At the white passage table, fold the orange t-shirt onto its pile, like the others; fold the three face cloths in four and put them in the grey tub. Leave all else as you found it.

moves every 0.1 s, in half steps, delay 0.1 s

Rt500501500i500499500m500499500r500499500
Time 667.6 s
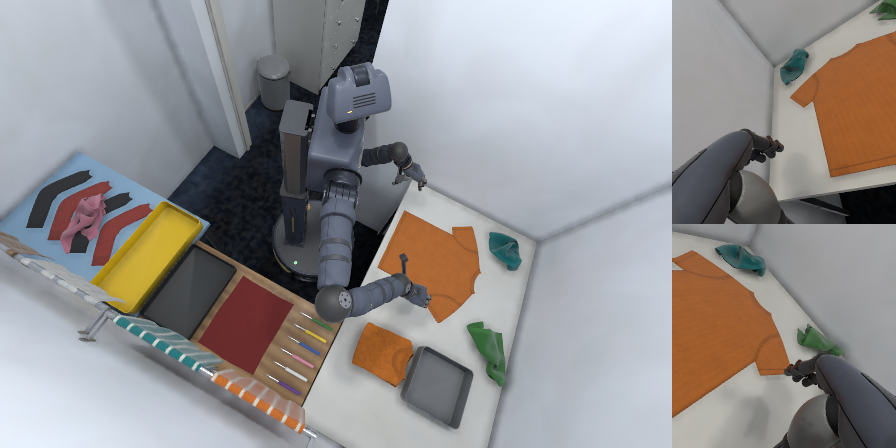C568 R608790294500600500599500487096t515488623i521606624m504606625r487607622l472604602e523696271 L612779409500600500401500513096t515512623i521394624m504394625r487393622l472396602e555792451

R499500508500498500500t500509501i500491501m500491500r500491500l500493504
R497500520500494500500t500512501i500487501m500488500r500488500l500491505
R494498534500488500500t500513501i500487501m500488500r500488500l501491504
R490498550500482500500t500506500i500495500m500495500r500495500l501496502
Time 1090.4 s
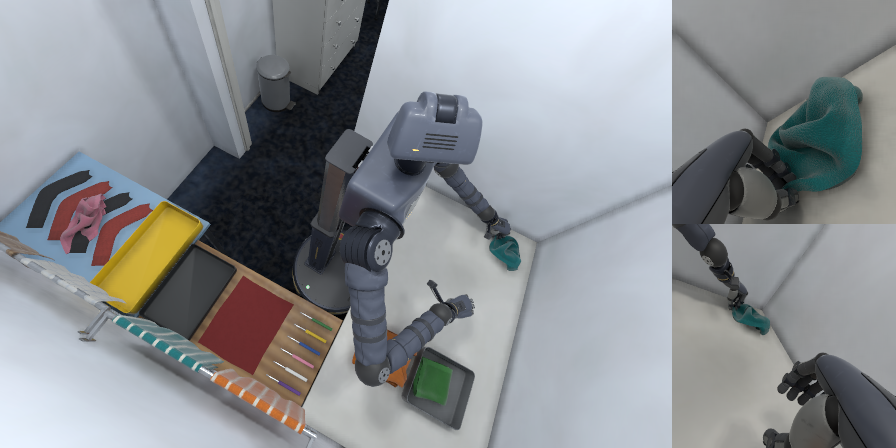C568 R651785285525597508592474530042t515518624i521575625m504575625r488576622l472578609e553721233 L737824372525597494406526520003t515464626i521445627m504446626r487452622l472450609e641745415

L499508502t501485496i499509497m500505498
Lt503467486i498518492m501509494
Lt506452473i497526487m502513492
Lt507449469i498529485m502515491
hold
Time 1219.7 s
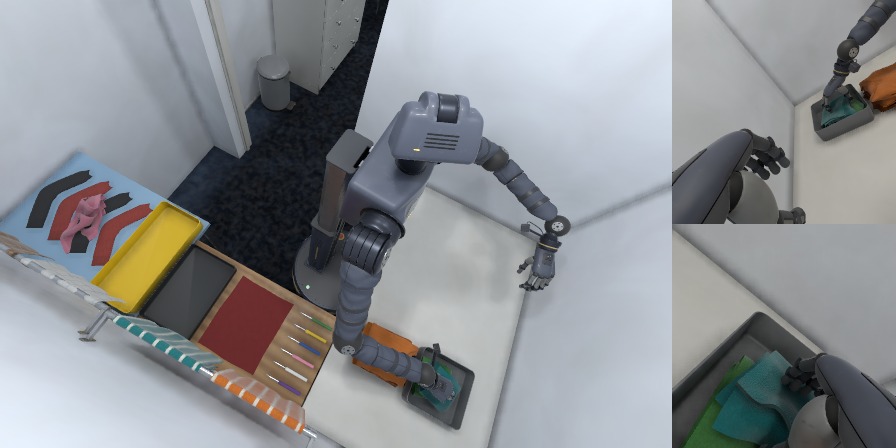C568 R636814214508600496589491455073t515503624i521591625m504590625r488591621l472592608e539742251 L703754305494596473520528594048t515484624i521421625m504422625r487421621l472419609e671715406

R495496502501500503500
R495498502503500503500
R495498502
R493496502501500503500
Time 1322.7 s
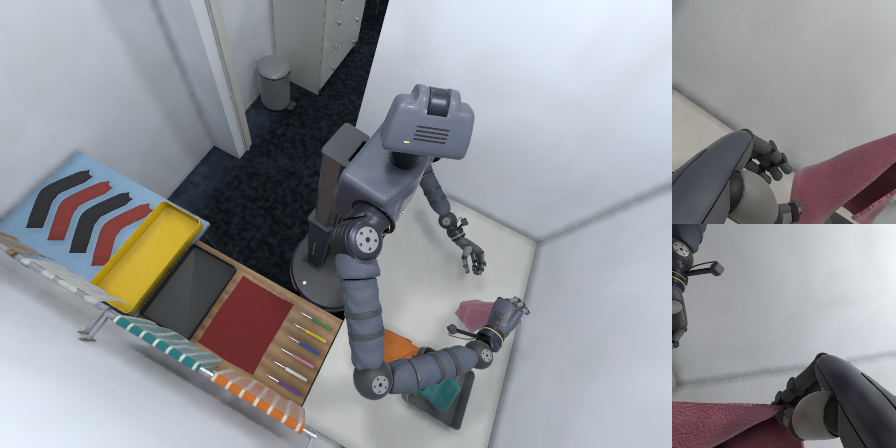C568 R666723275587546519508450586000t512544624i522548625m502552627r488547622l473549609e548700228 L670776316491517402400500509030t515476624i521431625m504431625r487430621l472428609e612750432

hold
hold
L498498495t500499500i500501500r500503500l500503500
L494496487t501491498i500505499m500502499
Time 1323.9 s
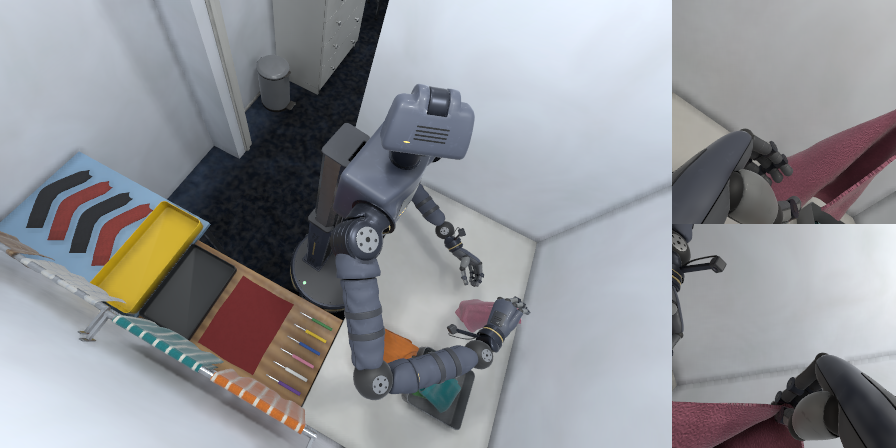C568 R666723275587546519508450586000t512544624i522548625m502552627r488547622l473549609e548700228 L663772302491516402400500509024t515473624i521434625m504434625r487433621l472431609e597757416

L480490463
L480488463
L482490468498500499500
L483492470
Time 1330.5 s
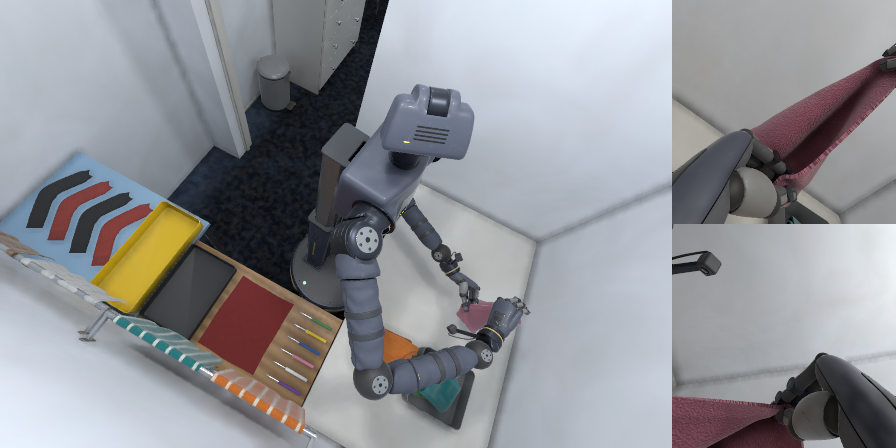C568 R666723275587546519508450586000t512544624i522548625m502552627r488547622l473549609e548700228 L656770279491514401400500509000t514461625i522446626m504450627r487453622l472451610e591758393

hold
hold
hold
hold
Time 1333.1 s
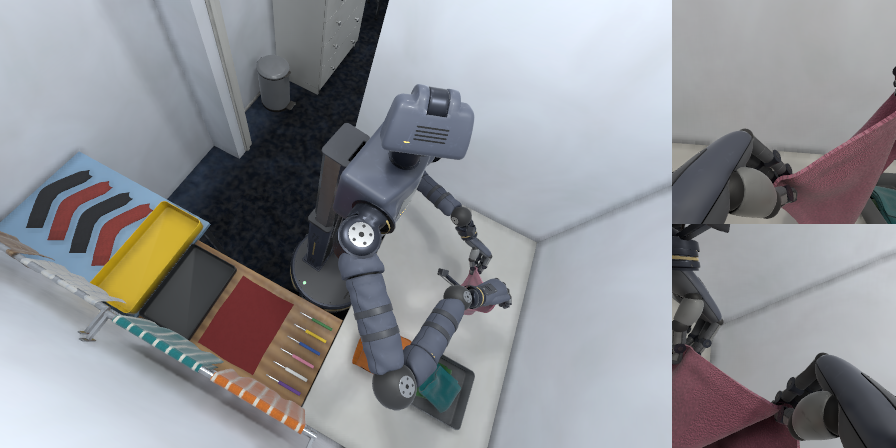C568 R657732283557578476576460551000t512544624i522549625m502553628r488547622l473549609e556681227 L666765313490564424404515525000t514461625i522447626m503451626r487453622l472451610e603755421

R491514512515524512500 L503486531518504492500
R492516510517524513500 L504488529518504492500
R490516509517522513500e519508507 L505486527516504491500
R490518509516522510500e519508507 L503486527515504493500
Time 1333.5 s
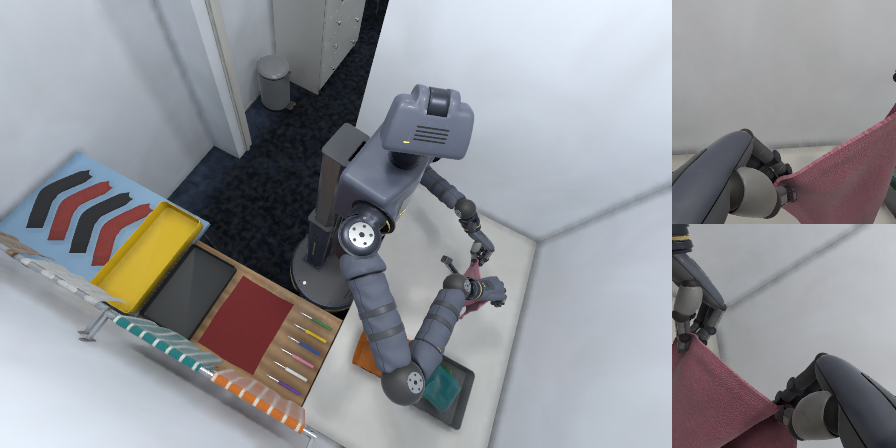C568 R654735286544586476588464532000t512544624i522549625m502553628r488547622l473549609e561683228 L667763320493575434406517530000t514461625i522447626m503451626r487453622l472451610e607754426

R490518509516524510500 L503486527517504494500
R490518509517524511500 L503486527518504492500
R490518509517522511500 L502486522518504492500
R491518507517522511500 L501486520517504494500
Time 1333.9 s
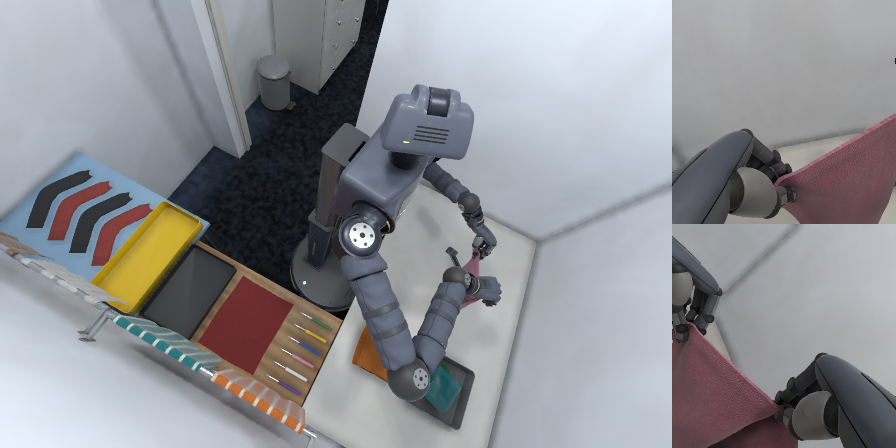C568 R651739288533592480594469511000t512544624i522550625m502553628r488547622l473549609e565686230 L667760327496583444408519535000t514461625i522447626m503451626r487453622l472451610e611751430

R492518505518522509500 L499484519518504492500
R491520507519522505500 L500484517518504492500
R489520507521522501500 L501484515518504492500
R490520505522522499500e493524502 L499484515521504491500
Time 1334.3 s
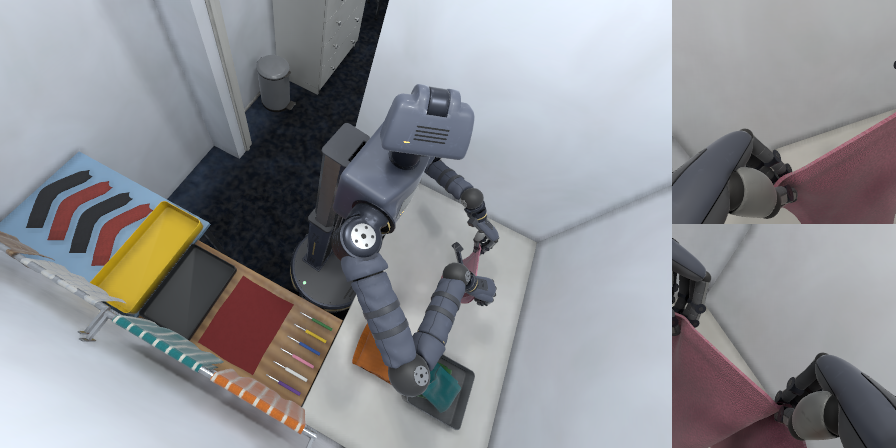C568 R649744290524596489596475491000t512544624i522550625m502553628r488547622l473549609e567690232 L668757331499590456410519540000t514461625i522447626m503451626r487453622l472451610e617750431

R490520505521522501500 L499482515521504491500
R490520505521520501500 L500482513518506492500
R492520505519518501500 L500486511517504494500
R494516504515518501500 L500488506515504493500
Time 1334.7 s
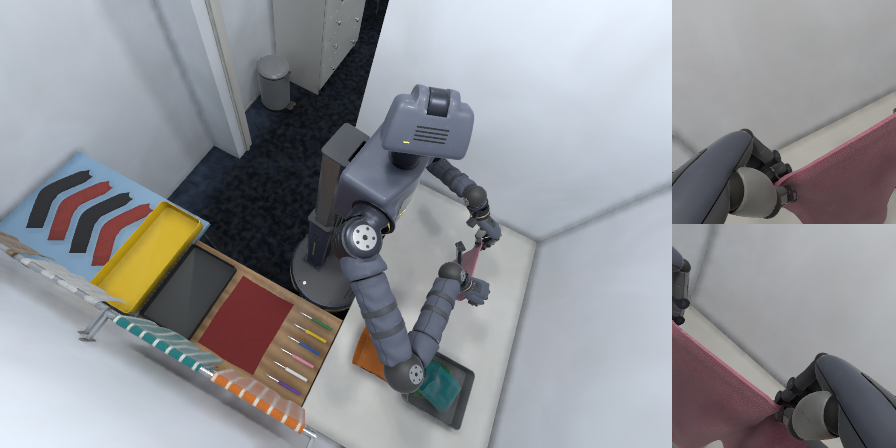C568 R647748292523597501593479472000t512544624i522550625m502553628r488547622l473549609e565696232 L668754335505595470413519546000t514461625i522447626m503451626r487453622l472451610e623748430

R496510500511514500500 L499490504513502494500
R496508500508508501500 L500492504508502496500
R496504499504504500500
hold
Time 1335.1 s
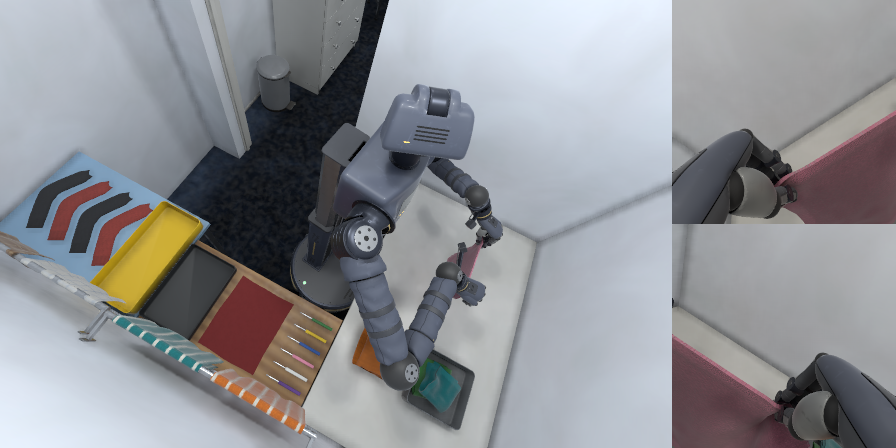C568 R646751293523597508590482460000t512544624i522550625m502553628r488547622l473549609e564700233 L668752336508597479415518549000t514461625i522447626m503451626r487453622l472451610e627748428

R500498500500500500500 L499500502500500500500
hold
hold
R499500497
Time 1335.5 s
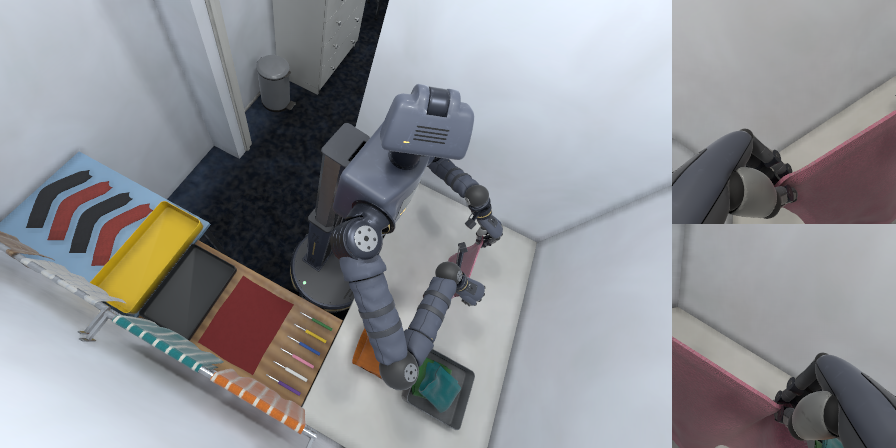C568 R646751293523597509590483459000t512544624i522550625m502553628r488547622l473549609e564701233 L668751336508597479415518549000t514461625i522447626m503451626r487453622l472451610e627748428

hold
hold
hold
L502500501
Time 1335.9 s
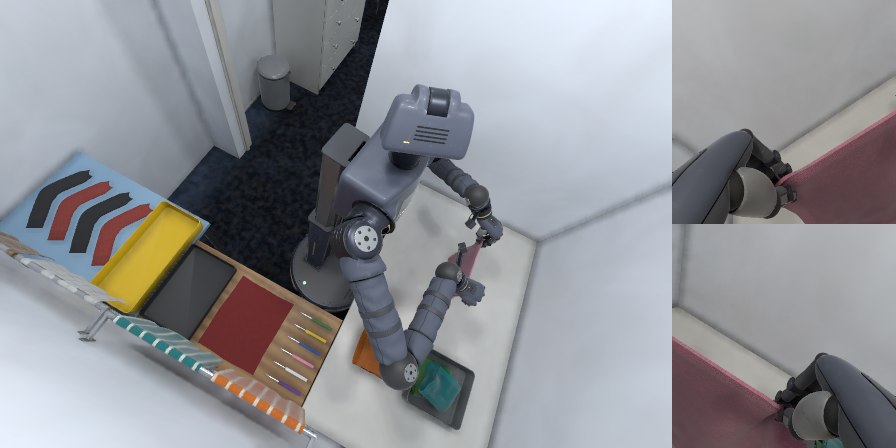C568 R645752293523597509590483459000t512544624i522550625m502553628r488547622l473549609e564701233 L668751336508597479415518550000t514461625i522447626m503451626r487453622l472451610e627748428

hold
hold
hold
hold
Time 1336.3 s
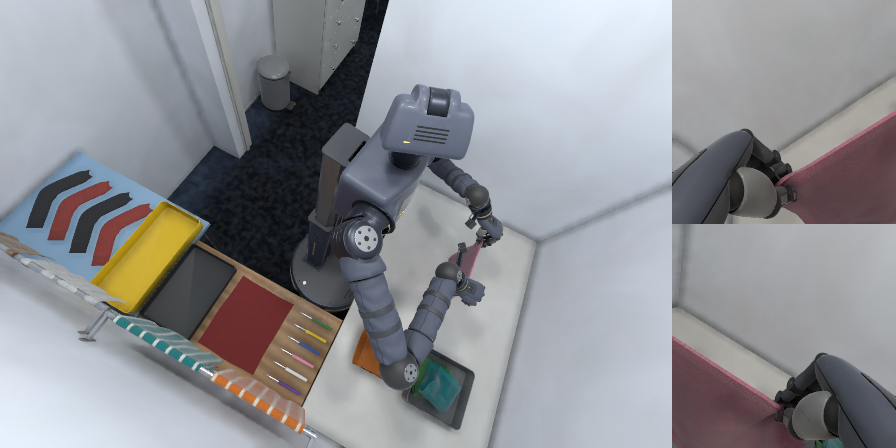C568 R646752293523597509590483459000t512544624i522550625m502553628r488547622l473549609e564701233 L668751336508597479415518550000t514461625i522447626m503451626r487453622l472451610e627748428

hold
hold
hold
hold
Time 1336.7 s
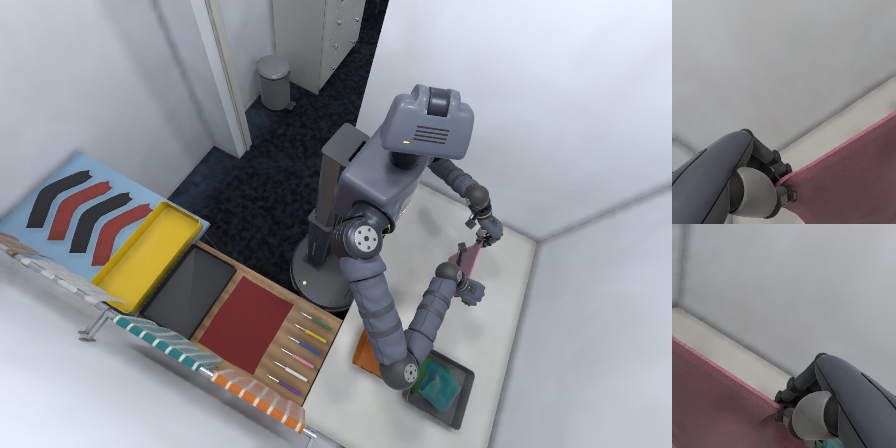C568 R645752293523597509590483459000t512544624i522550625m502553628r488547622l473549609e564701233 L668751336508597479415518550000t514461625i522447626m503451626r487453622l472451610e627748428

hold
hold
hold
hold
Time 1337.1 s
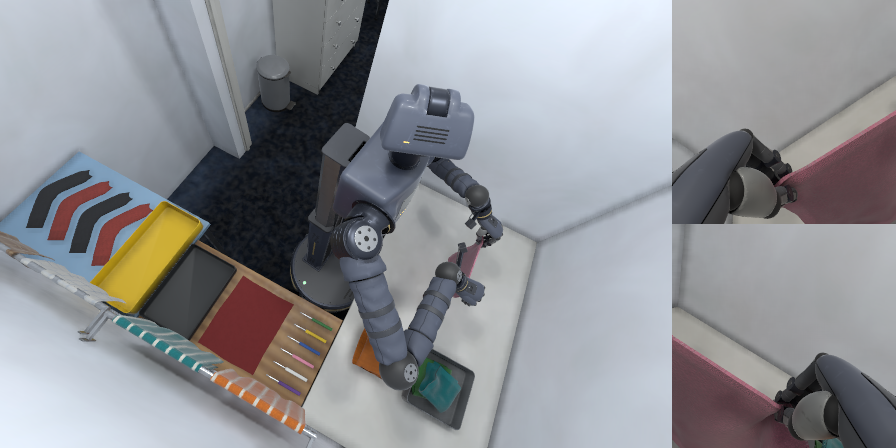C568 R645752293523597509590483459000t512544624i522550625m502553628r488547622l473549609e564701233 L668751336508597479415518550000t514461625i522447626m503451626r487453622l472451610e627748428

hold
hold
hold
hold
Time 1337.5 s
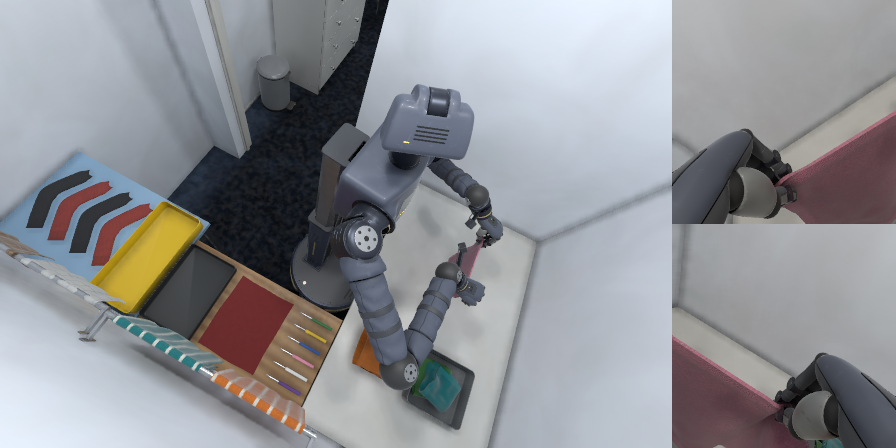C568 R645752293523597509590483459000t512544624i522550625m502553628r488547622l473549609e564701233 L668751336508597479415518550000t514461625i522447626m503451626r487453622l472451610e627748428

hold
hold
hold
hold
hold
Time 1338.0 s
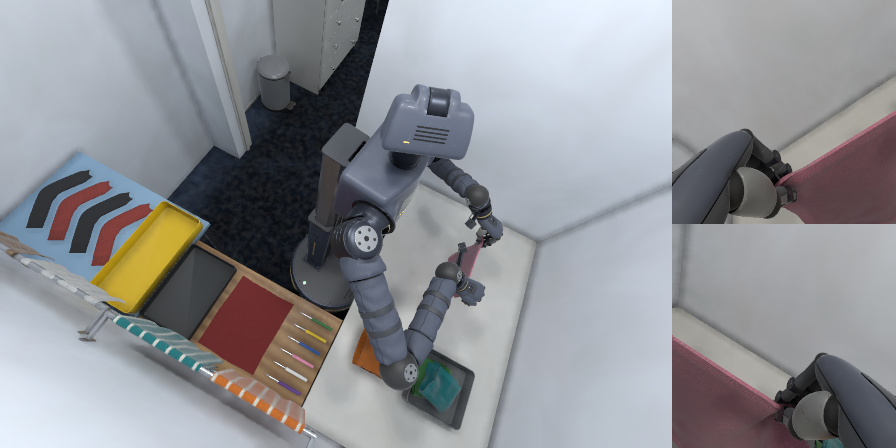C568 R645752293523597509590483459000t512544624i522550625m502553628r488547622l473549609e564701233 L668751336508597479415518550000t514461625i522447626m503451626r487453622l472451610e627748428

hold
hold
hold
hold
R501506498497498501500 L500508500
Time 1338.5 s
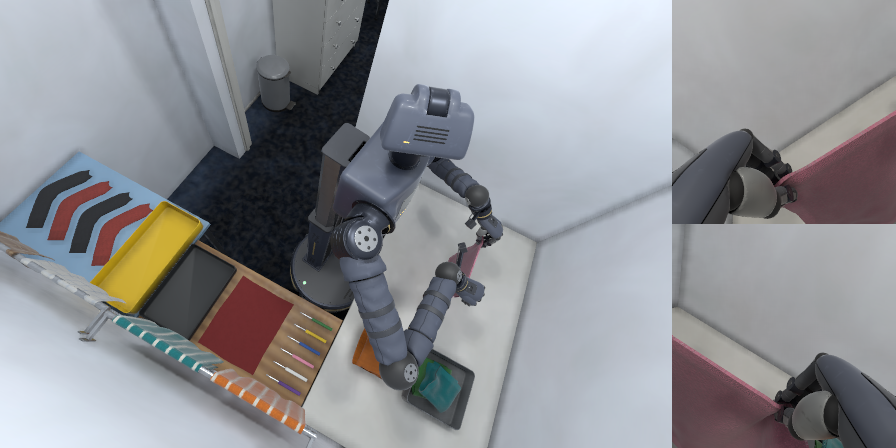C568 R645752293523597509590483459000t512544624i522550625m502553628r488547622l473549609e564701233 L668751336508597479415518550000t514461625i522447626m503451626r487453622l472451610e627748428

R501514496496496500500 L502516501
R503524497495496502500 L506526500
R507532494495496502500e507504505 L509536499497500501500
R514540492495496502500 L514542497
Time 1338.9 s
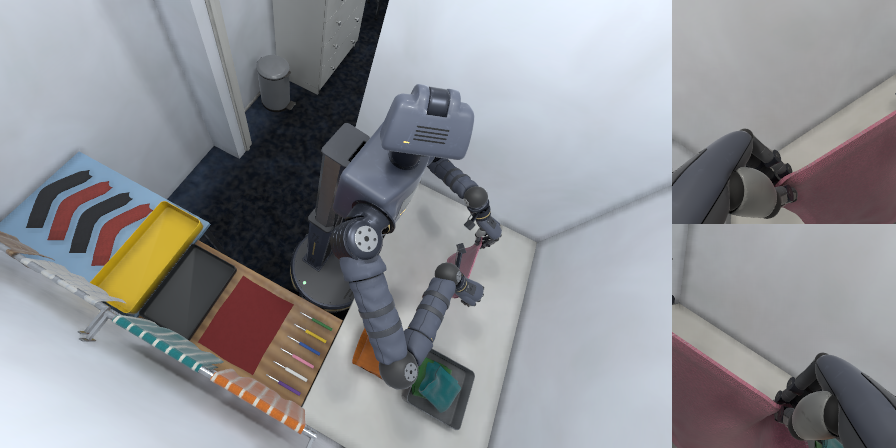C568 R646755293522597507591483461000t512544624i522550625m502553628r488547622l473549609e565702234 L668755336508597479415518550000t514461625i522447626m503451626r487453622l472451610e625748429

R519544490496496500500 L522544493
R522544487 L527544491
R528540483 L530540488
R532536482 L533538486
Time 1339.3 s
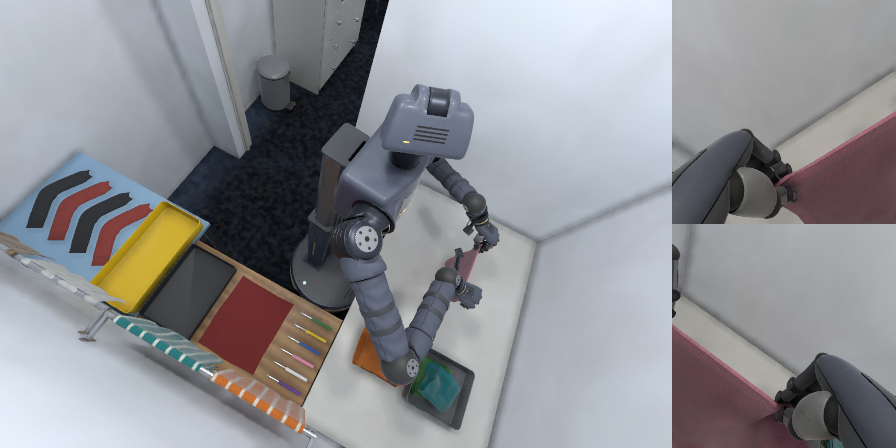C568 R650764291521598505592482464000t512544624i522550625m502553628r488547622l473549609e566705236 L672764334508597478415518550000t514461625i522447626m503451626r487453622l472451610e623748430

R535536481e516506510 L535536485
R535536481 L535536485
R533534480 L535538485
R530536481 L535538485
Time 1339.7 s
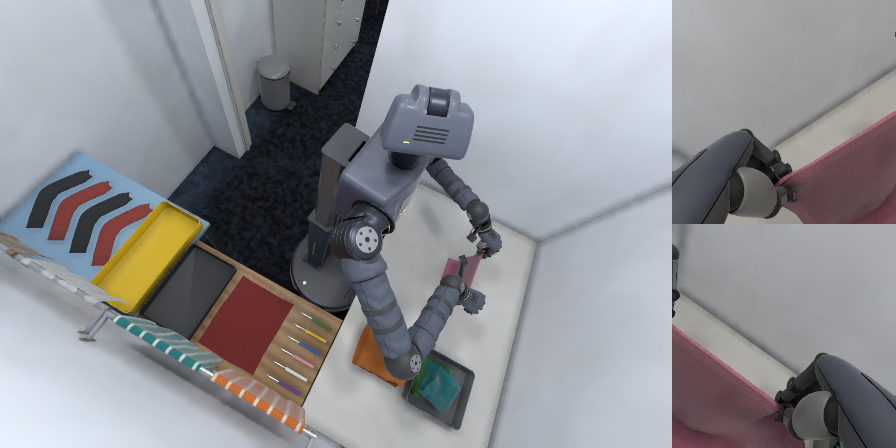C568 R657772287521598505592482464000t512544624i522550625m502553628r488547622l473549609e569707238 L679772331508597478415518550000t514461625i522447626m503451626r487453622l472451610e625749426

R530536481 L533536485e514498486
R533536480 L533536486
R533536480 L535536487
R533536480 L535536485
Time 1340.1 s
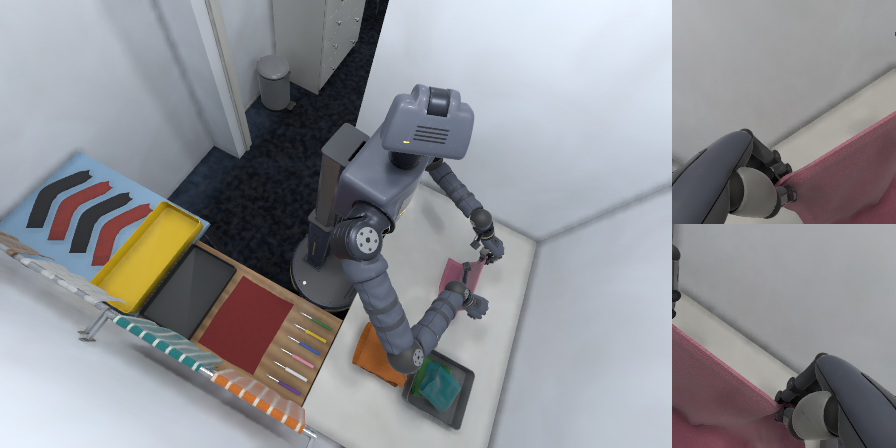C568 R664780284521598505592482464000t512544624i522550625m502553628r488547622l473549609e572710242 L687780327508597478415518550000t514461625i522447626m503451626r487453622l472451610e628749423

R534534478 L536536483
R534532478e523506519 L536536483
R534532478 L533534485
R531530479 L533530486
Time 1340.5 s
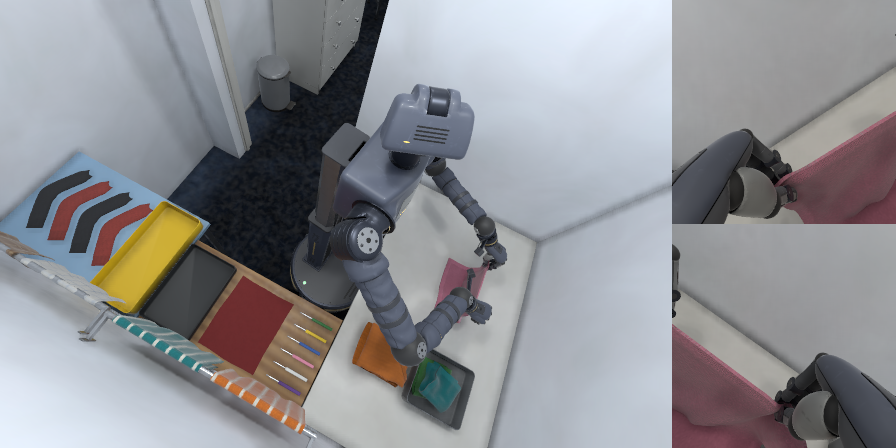C568 R672788280521598506592483464000t512544624i522550625m502553628r488547622l473549609e577713246 L694788324507597478415518550000t514461625i522447626m503451626r487453622l472451610e631749417

R525526484 L528526487
R520518486 L522518491
R513512488 L515512495
R507504492 L508506496
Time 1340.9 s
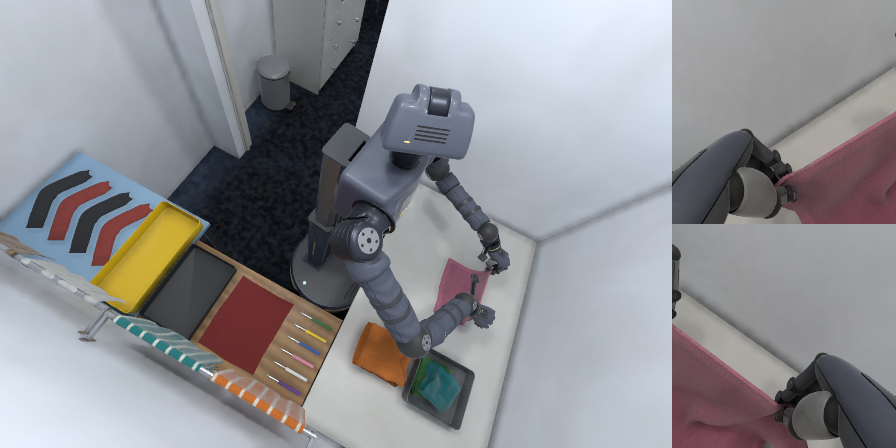C568 R678793277521598506592483464000t512544624i522550625m502553628r488547622l473549609e580715250 L700793321507597478415518550000t514461625i522447626m503451626r487453622l472451610e633749412

hold
hold
hold
hold
hold
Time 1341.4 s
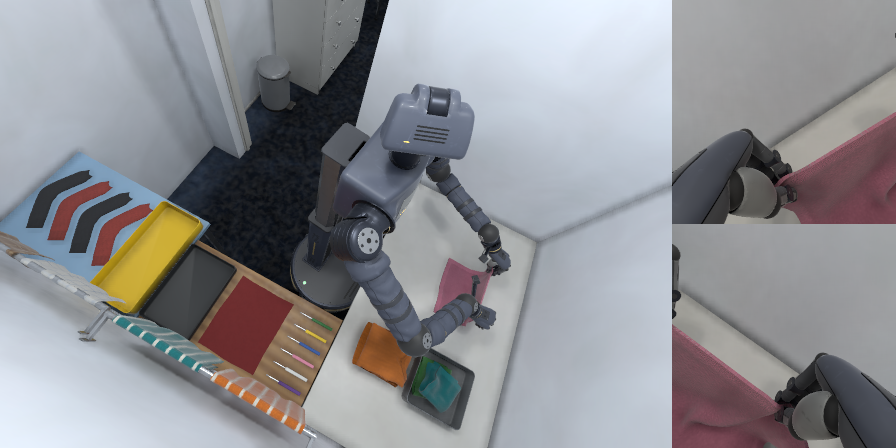C568 R679794277521598505592482464000t512544624i522550625m502553628r488547622l473549609e581716251 L701794320508597478415518549000t514461625i522447626m503451626r487453622l472451610e634749411

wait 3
R496502499498498499500 L495504507498500499500
R493504502498496495500 L490504511497498497500
R487506506496496492500 L481508516496496494500
R481510510495498492500 L474510518495498492500
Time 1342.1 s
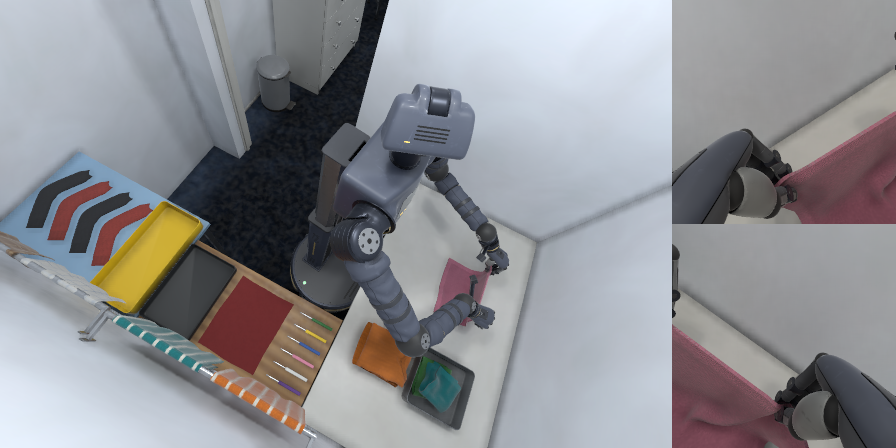C568 R678795277523597505592480465000t512544624i522550625m502553628r488547622l473549609e580717251 L700794321510597477415520548000t514461625i522447626m503451626r487453622l472451610e632749412

R476516513495498490500 L471518521495498490500
R473522516495498490500 L468524522493498489500
R471528515495498490500e473530505 L469528521495498492500
R471528515495498490500 L472528519495498492500
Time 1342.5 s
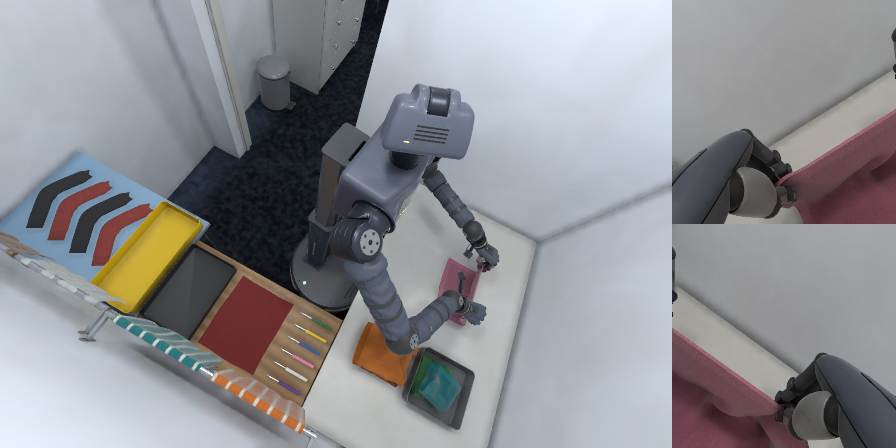C568 R673799281530595502590472467000t512544624i522550625m502553628r488547622l473549609e575723252 L693799325517595473416528546000t514461625i522447626m503451626r487453622l472451610e622752417

R471530515497498490500 L472530519495498492500
R472530513496498492500 L472532519495498492500
R472532513495498492500 L472532519496500492500
R472532511495500492500 L472532517496500494500
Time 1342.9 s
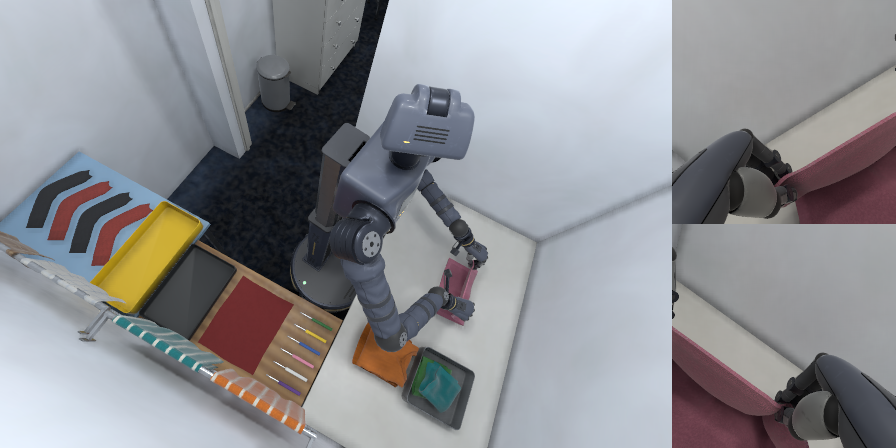C568 R668805285536593500589466469000t512544624i522550625m502553628r488547622l473549609e569730254 L687805329523593470417535544000t514461625i522447626m503451626r487453622l472451610e611755418

R474534512496500492500 L475534516496498494500
R476534513496498492500 L475536516496498492500
R474534512495498492500e483522517 L475534516496498492500
R475532510495498492500 L475534516495498492500
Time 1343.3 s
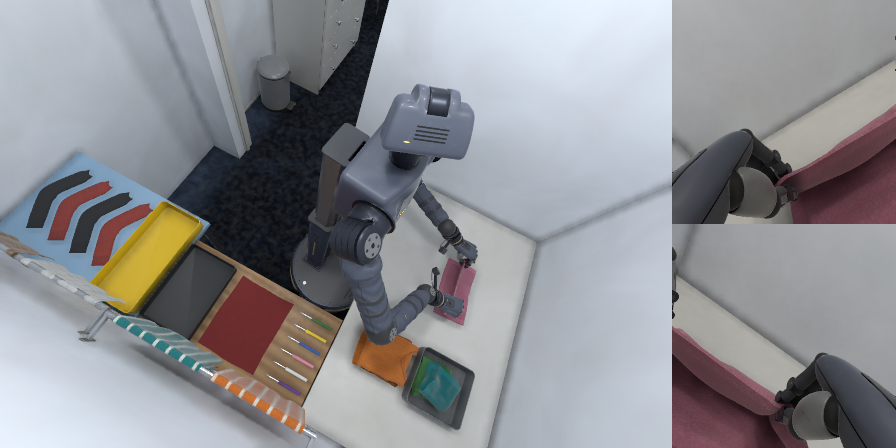C568 R662812288541591498587460470000t512544624i522550625m502553628r488547622l473549609e563736258 L682812332528590468419540542000t514461625i522447626m503451626r487453622l472451610e600757417

R478530509496498492500 L478532513496498492500
R480528508496500494500 L481528512498500495500
R485522505496500494500 L488520508498500495500
R490514503498500495500 L492514505498500495500
